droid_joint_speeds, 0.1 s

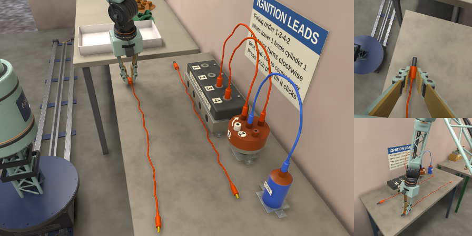R joints 8 37 128 35 21 43, 613 -10 34, -1 20 -98, 99 11 1, 19. Torso joints 150. Camera 539 -1132 712, 20 74 -64, 97 -26 0

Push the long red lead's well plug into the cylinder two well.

[-0.17, -0.27, 0.16, -0.64, -0.30, 0.34, 1.00, 0.000]
